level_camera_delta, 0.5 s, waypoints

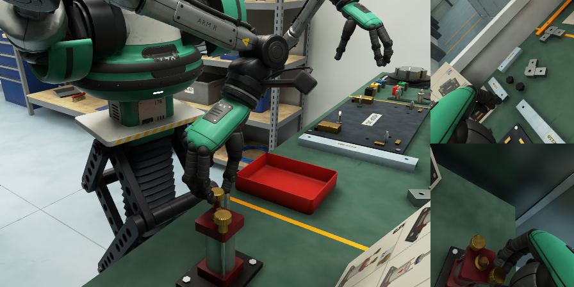R -3 288 486, 1 100 0, -80 0 -60, 19, tips 15 31 125, 24 65 126, 6 64 126, -10 40 66, -21 39 59. L 363 177 934, 1 100 0, -66 1 75, 96, tips 15 12 123, 21 -106 124, 4 -106 125, -12 -107 122, -28 -104 102. Base. Camera 435, -1 40 92, 100 2 0

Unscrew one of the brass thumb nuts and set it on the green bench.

R501500499500409499484t501511496i499494498m500494497r500500494l501501495 L500500500 B500500500
